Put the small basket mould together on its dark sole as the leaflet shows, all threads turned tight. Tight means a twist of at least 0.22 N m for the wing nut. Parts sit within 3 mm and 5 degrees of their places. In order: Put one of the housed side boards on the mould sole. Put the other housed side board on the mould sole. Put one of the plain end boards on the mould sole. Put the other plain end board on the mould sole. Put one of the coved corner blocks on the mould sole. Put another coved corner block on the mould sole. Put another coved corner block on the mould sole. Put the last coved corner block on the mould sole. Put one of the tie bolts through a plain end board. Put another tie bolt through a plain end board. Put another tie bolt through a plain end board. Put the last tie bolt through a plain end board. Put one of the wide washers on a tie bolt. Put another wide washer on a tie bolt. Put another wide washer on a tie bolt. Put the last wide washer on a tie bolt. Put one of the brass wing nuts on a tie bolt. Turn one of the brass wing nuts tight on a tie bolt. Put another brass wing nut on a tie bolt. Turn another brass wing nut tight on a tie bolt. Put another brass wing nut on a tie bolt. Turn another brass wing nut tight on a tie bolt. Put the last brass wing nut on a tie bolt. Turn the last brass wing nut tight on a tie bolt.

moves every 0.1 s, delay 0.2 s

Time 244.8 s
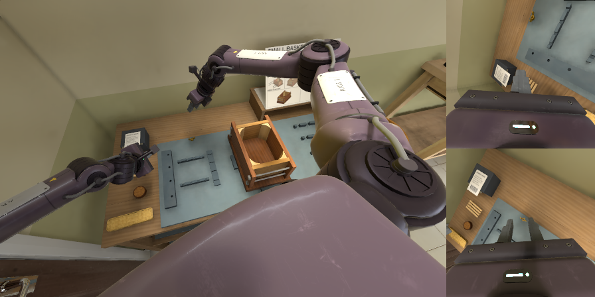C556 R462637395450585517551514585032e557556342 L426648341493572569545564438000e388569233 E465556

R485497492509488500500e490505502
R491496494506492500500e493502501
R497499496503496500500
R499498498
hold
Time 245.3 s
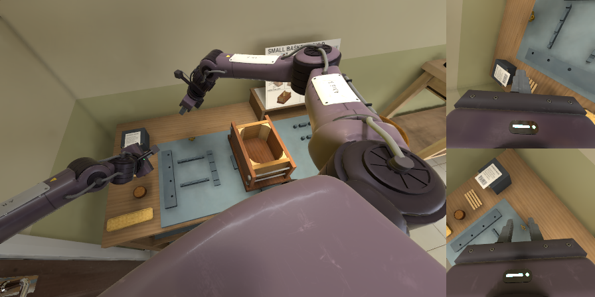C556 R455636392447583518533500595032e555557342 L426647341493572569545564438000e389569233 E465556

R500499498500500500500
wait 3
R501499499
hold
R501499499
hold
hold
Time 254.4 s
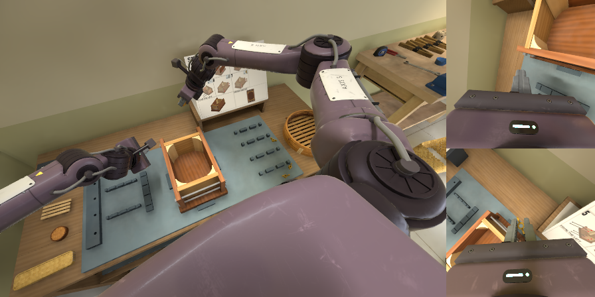C556 R456625392447583518532500595014e556553341 L426639341492572569545564438000e387566232 E465556

hold
R501501499 L501502499
R501507499e496509501 L501507499e501509502
R501515498e496517501 L501514498e501517501
R500520498e496521501 L500520498e501521501
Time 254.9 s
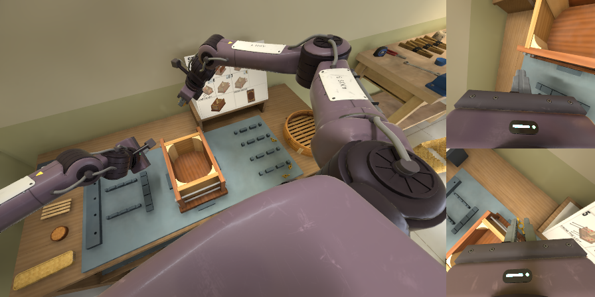C556 R456626392447583519532500595014e557554342 L426640341493572569545564438000e388567233 E465556

R499522499e495522501 L499523499e501522502
R500525498e495524501 L499525499e501523502
R500521498e496523501 L500521499e501522502
R500520498e496522501 L501520498e501522502
R501519498e496522501 L501520498e501523501
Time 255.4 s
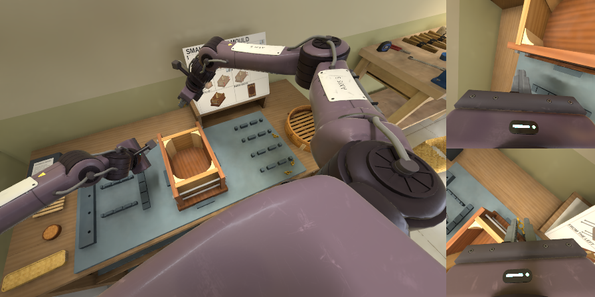C556 R456627392447583518532500595014e557555342 L426641341493572569545564438000e388567233 E465556

R500519498e496522501 L500520499e501521501
R500517499e495519501 L499517499e501518502
R500518499e495519501 L500518499e501519502
R500517499e496519501 L500517499e501520501
R500517498e496519501 L500516498e501519501
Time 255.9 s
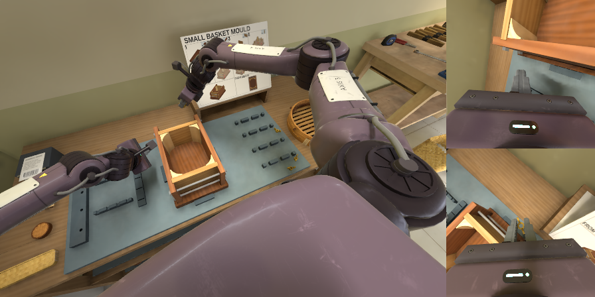C556 R456627392447583518532500595014e556555342 L426641341493572569545564438000e388568233 E465556

R500516498e496519501 L500516498e500518502
R500515498e496520501 L500516499e500519502
R500511499e497517501 L500512499e500517501
R500504499
hold
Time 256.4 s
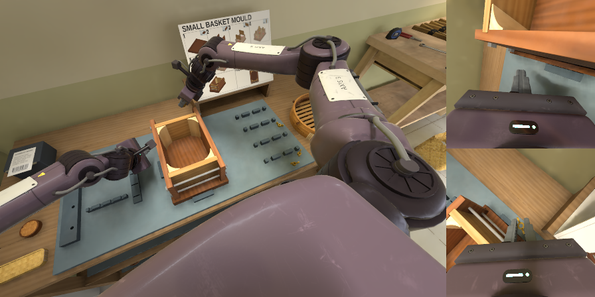C556 R456626392447583518532500595014e557554342 L426640341493572569545564438000e387566233 E465556

hold
hold
hold
R504493498495506504500
R509486496489513508500 L500501501
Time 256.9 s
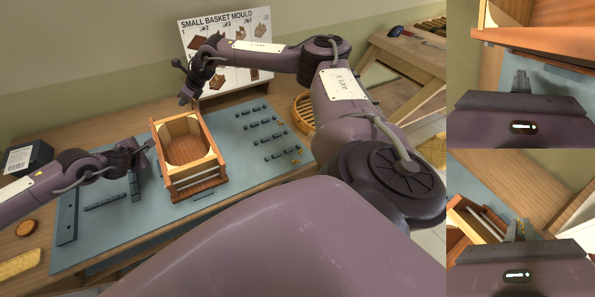C556 R456625392447583518532500595014e557553342 L426639341492572569545564438000e387565233 E465556

R515482494484518510500 L499503511497503500500
R519481493480522512500 L497507522493505499500
R522484493478523513500 L494510534490507499500
R525489493477522513500 L494512538489509499500
R526493493476522512500 L496507530492507499500
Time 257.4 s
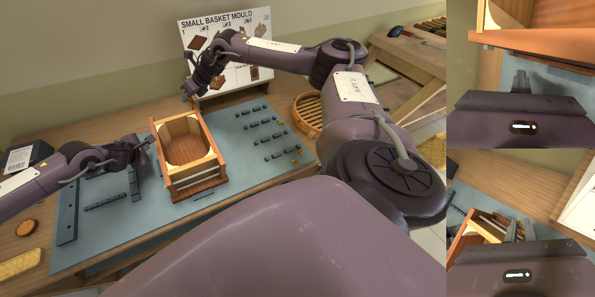C556 R463617390438577515557531576014e570555339 L424642348497577564542559431000e392565243 E465556

R526497491475521512500 L497504517495504499500
R524503490474520512500 L497501506
R522509491474520511500 L499499500
R518516493473519510500 L502499500500500500500
R515521495472518510500 L504500501
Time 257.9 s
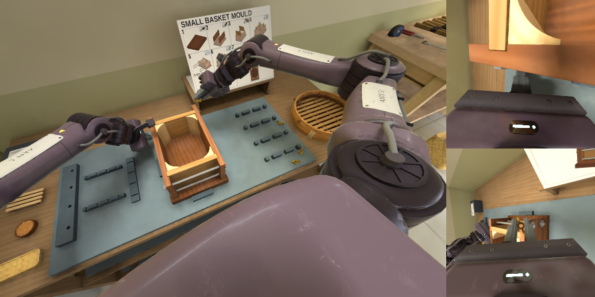C556 R476616386426567507567570525014e586559330 L422645360503584555536550421000e399564252 E465556

R512525496472517510500 L505500502
R508525496472517509500 L505500501
R506525496471516508500
R504525495470515508500 L500499498500500500529
R500524496472513507500
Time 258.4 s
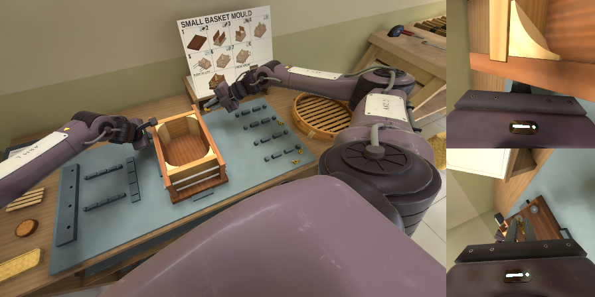C556 R483629384417556500551577463014e588565327 L424646361503584555536550421000e401565253 E465556

R496522496475511506500 L499499498
R494513497485507504500
R494505498495503501500
R497500499 L501499499
R499500498 L502500500
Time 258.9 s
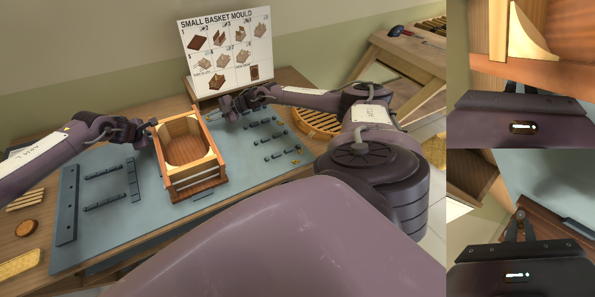C556 R482640383411546495533558425014e585572328 L424646361503584554536550421028e401565253 E465556

L503500501
L503500501500500500471
L502500500
L501500498
hold
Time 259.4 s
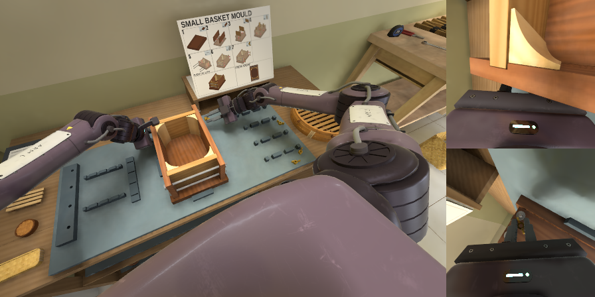C556 R482640383411546496533558425014e585572328 L425646362503584554536550421029e402565255 E465556

hold
hold
hold
hold
hold
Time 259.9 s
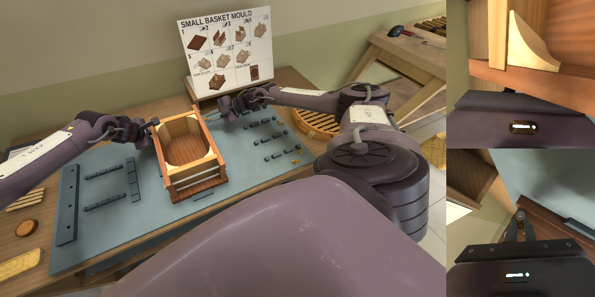C556 R482640383411546496533558425014e585572328 L425646362503584555536550421016e402565255 E465556

hold
L501500500
hold
hold
hold
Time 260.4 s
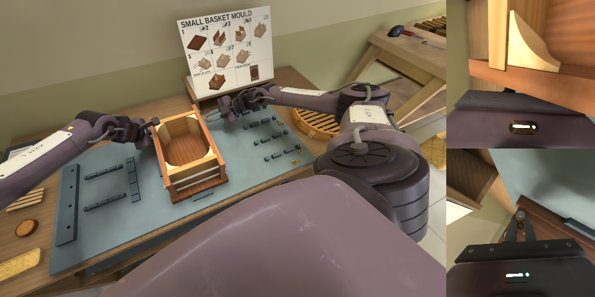C556 R482640383411546496533558425014e585572328 L425646362503584554536550421016e402565255 E465556

hold
hold
hold
R496505503
R493511506e483507509
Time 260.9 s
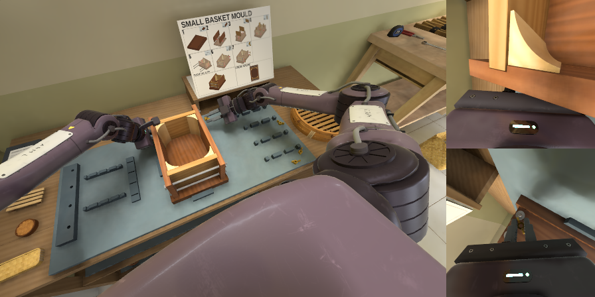C556 R482640383411546496533558425014e585572328 L425646362503584554536550421016e402565255 E465556

R493512506
R495509505500500500500
R497505502
R497500499
R496499497
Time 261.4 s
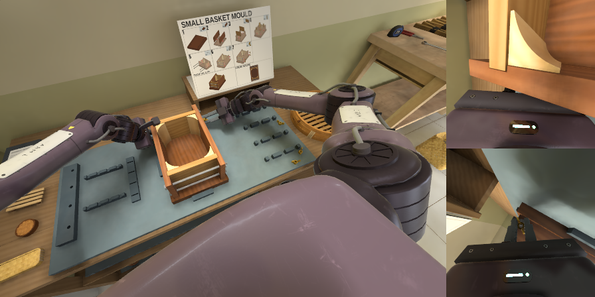C556 R479646386411546495534557425014e579575330 L426646362503584554536550421016e403565255 E465556

R496499497
R495499497
R494499496
hold
hold
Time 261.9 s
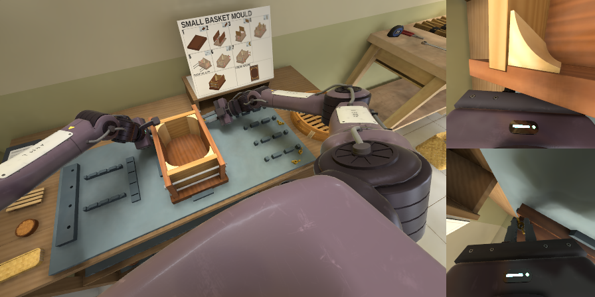C556 R477646386411546495534557425014e578576331 L425646362503584554536550421016e403565255 E465556

hold
hold
hold
R498499498500500500532
hold
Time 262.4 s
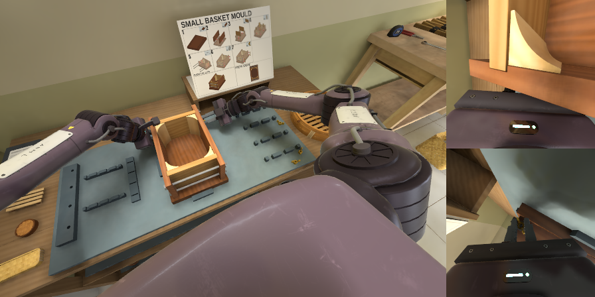C556 R476646386411546496534557425014e578575331 L425646362503584554536550421016e402565255 E465556

hold
hold
hold
R501499498
R501499497508494502500
R501498497522482505500
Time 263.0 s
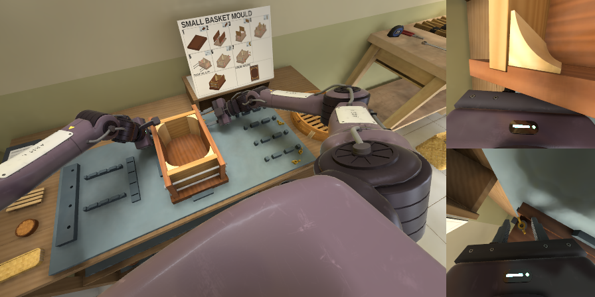C556 R476646386411546496534558425046e578576331 L426646362503584555536550421016e403565255 E465556

R501497498533476507500
R501496499536475508500
R502497498537475508500
R502497498538477507500
R502497498538479507500
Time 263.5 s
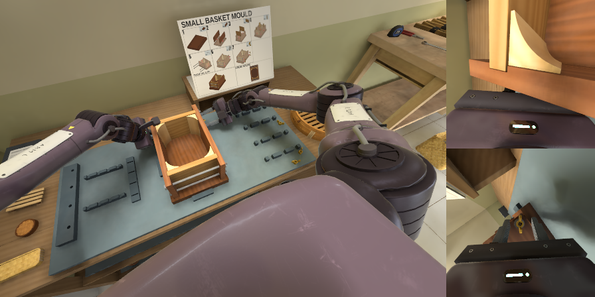C556 R476645385410541484544587477046e573573334 L426646362503584555536550421016e403565255 E465556

R501498498539480508500
R500499498540481508500
R500499498540482508500
R500499499539482509500
R500499499539482509500
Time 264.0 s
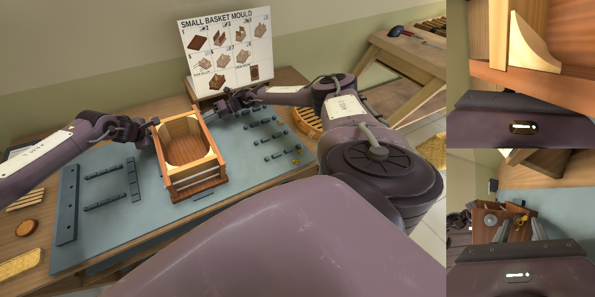C556 R477645385411541480524579557046e571569336 L426646362503584555536550421016e403565255 E465556

R499499499540482509500
R499499499540482509500
R499499498539482508500
R499499498539482508500
R500499498539482509500
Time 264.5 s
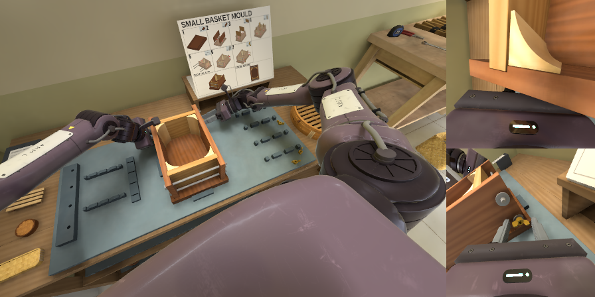C556 R477645385411541480486518597046e569567337 L426646362503584555536550421016e403565255 E465556

R501499499539482509500
R500499499531486506477
R499498499515493503500
hold
hold
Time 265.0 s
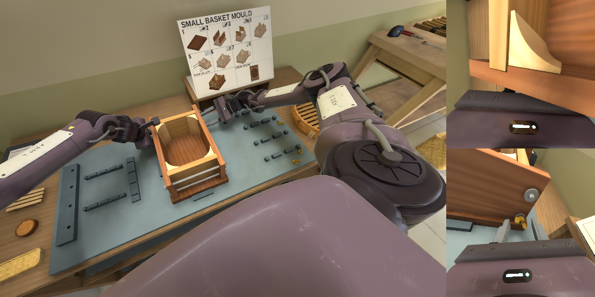C556 R477645385411541480461454580046e566565338 L426646362503584555536550421016e403565255 E465556

hold
hold
hold
R500499498
hold
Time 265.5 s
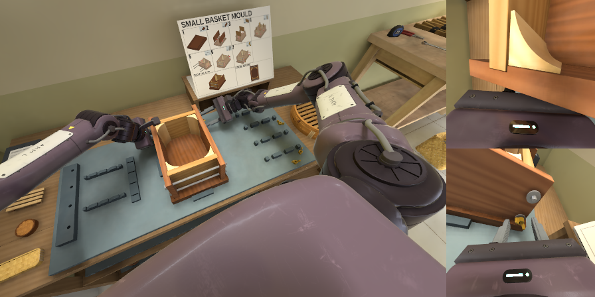C556 R477645385411541480460454579038e566566338 L426646362503584555536550421016e403565255 E465556

hold
R500499499489505498500
R500500499469514493500
R500500499456521490500
R500499498452522489500
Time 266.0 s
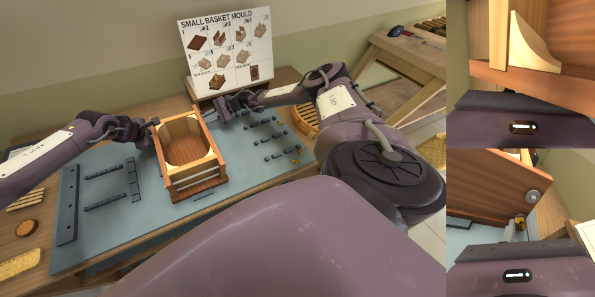C556 R477645385411541480464466587023e567567338 L426646362503584555536550421016e403565255 E465556

R500499498451522489497
R500499498451523489496
R500498498451523489509
R500498498451523489500
R500499499452523489500
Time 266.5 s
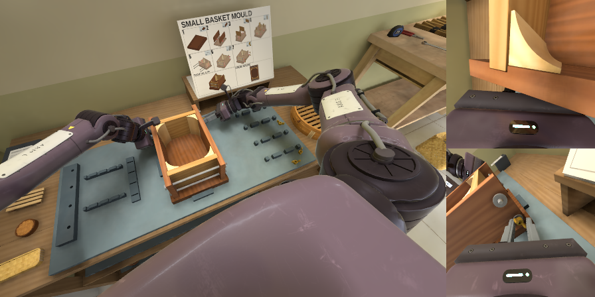C556 R477645385411541480507555583023e570569336 L426646362503584554536550421016e403565255 E465556

R500499499452523489500
R500499499451523490500
R499500499451523490500e495507500
R499500498452524488500
R500499499453526485500
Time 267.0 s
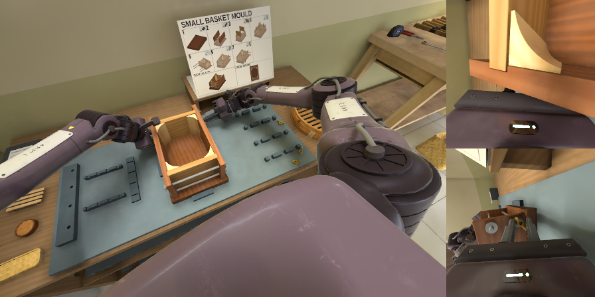C556 R477645385411541480542590496023e571573335 L426646362503584554536550421016e403565255 E465556

R500499498454527485500
R499499498455528486500
R498499498476515493500
R499498498513492504500
R499498498538476511523
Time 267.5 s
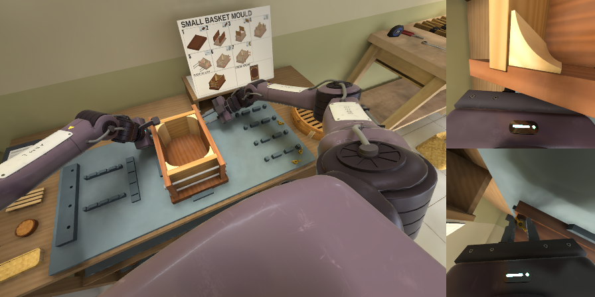C556 R477645385414549485537539416022e574575333 L425646362503584555536550421016e402565255 E465556

R500498499546472515500
R501498499548473516500
R502498499549475513500
R502497498550476511500
R501498498550477511500
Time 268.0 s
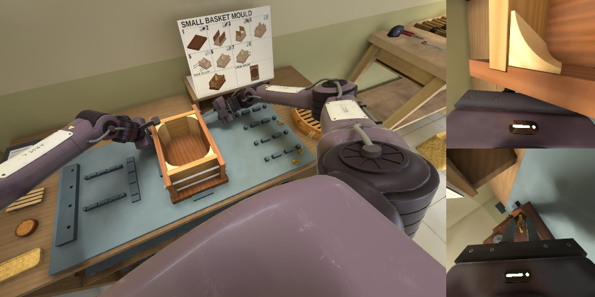C556 R477645385411541480544588484029e571573335 L426646362503584555536550421016e403565255 E465556

R500499498550477511500
R500499499550477511500
R499499499550477511500
R499499499550477511500
R499499498550477511500
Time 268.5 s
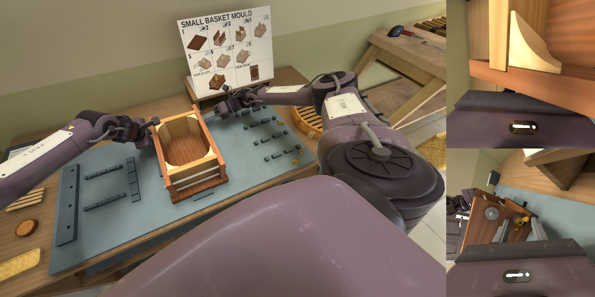C556 R477644385411541480512563577045e570568336 L426646362503584555536550421016e403565255 E465556

R499499498550477511500
R499499498549477511500
R500499499549477511500
R500499499538482508477
R499498498518492504500
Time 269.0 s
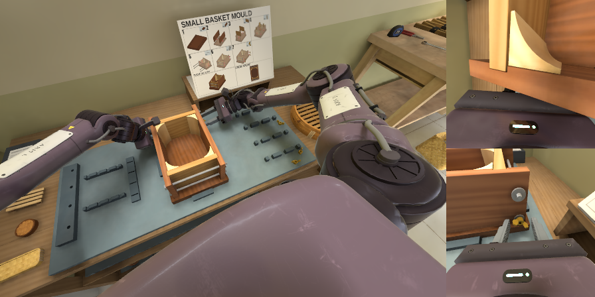C556 R477645385411541480466472590045e567566338 L426646362503584555536550421016e403565255 E465556

R500499498505498501500
hold
hold
hold
R500499499488506498500
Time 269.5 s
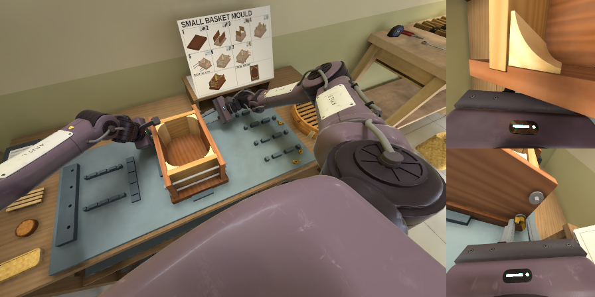C556 R477645385411541480459449575022e566565338 L426646362503584555536550421016e403565255 E465556

R500500499468515493500
R500500499455521490500
R499499498451523489500
R499499498450523489500
R500498498450523489500
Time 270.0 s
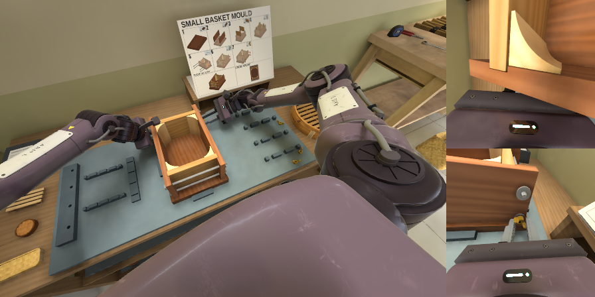C556 R477645385411541480476497597023e568567337 L426646362503584554536550421016e403565255 E465556

R500498498450523489500
R500498498450523489500
R500499498451523489500
R500499499451523489500
R500499499450523489500
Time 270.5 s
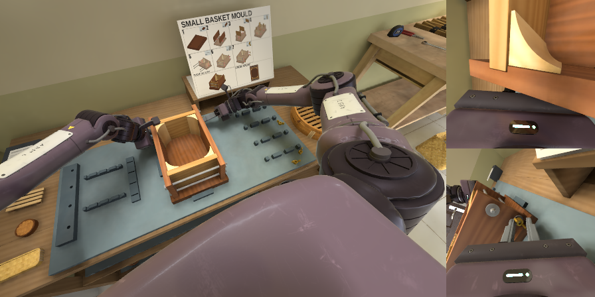C556 R477645385411541479523579557023e571571335 L426646362503584554536550421016e403565255 E465556

R500499499450523489500
R500500499451525488500e498504499
R499500498453527485500
R499499498454527484500
R500499498453528486500
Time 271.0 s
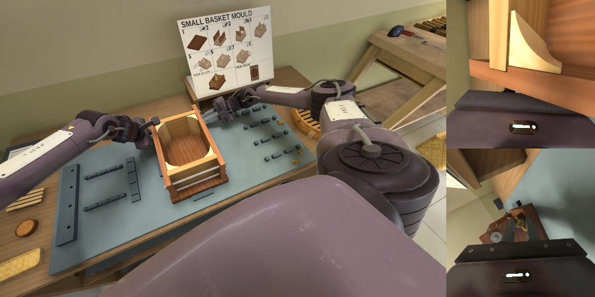C556 R477645385412543481547578458023e572574334 L426646362503584554536550421016e403565255 E465556

R499499498464523490500
R500499499483511495500
hold
hold
hold
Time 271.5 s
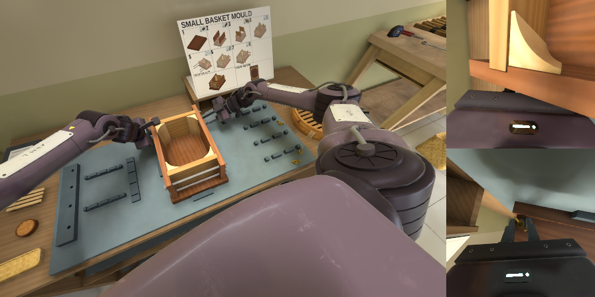C556 R477645385415550485532529410023e573575333 L426646362503584555536550421016e403565255 E465556

hold
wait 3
R500498499519488505523
R500498499538477511500
R500498498545473514500
R500498498545473516500
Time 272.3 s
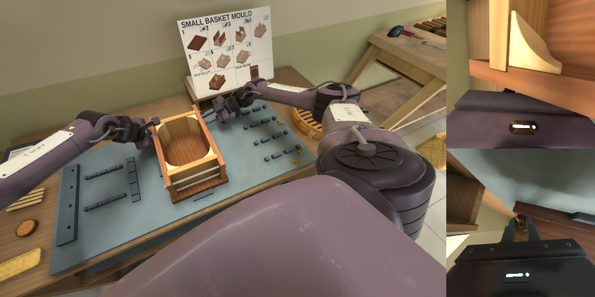C556 R477645385414548484541548422023e573574334 L426646362503584555536550421016e403565255 E465556

R501498498546474514500
R502498498548477512500
R502498499549478511500
R501499498549478510500
R500498499549478511500
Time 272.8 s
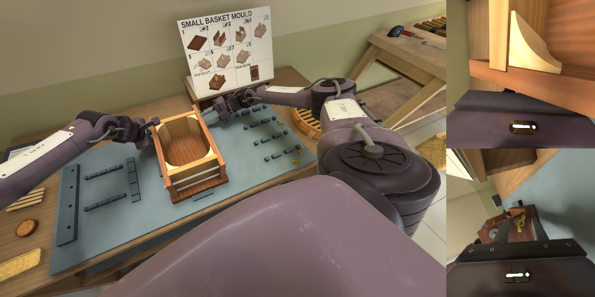C556 R477645385411541480539591511046e571572335 L426646362503584555536550421016e403565255 E465556

R500499499548478511500
R500499498548478510500
R499499498549478510500
R498499498549478511500
R498499498548477511500
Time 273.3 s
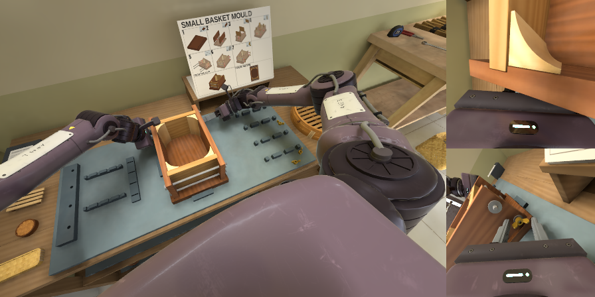C556 R477645385411541480500544590046e570568337 L426646362503584555536550421016e403565255 E465556

R499499498548478510500
R500499498545479510477
R500499499528487506500
R500499499510496502500
hold
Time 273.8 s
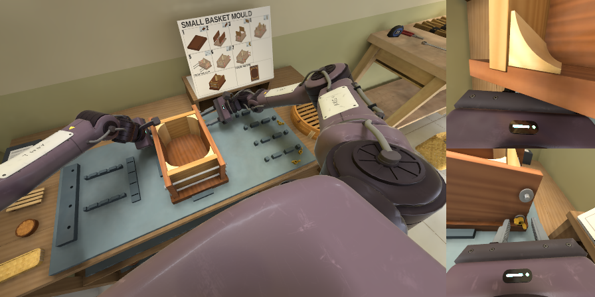C556 R477645385411541479462459583046e566566338 L426646362503584555536550421016e403565255 E465556

hold
hold
R500499498497501499500
R500499499480509495500
R499500499461518492500
